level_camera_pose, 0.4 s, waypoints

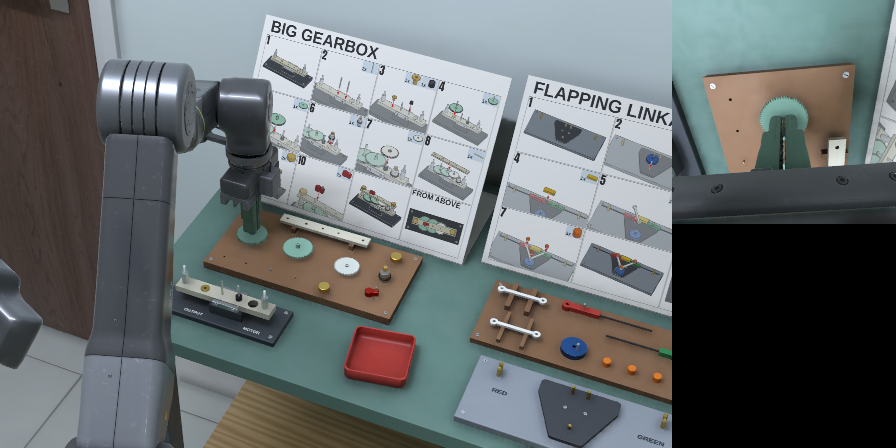R -108 1147 1343, 0 100 0, 39 0 92, 2. Base. Camera 1195, 1 65 76, 100 -2 0
R473787586500600500539500592002 B500500500

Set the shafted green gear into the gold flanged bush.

R469776577500600500539500592000
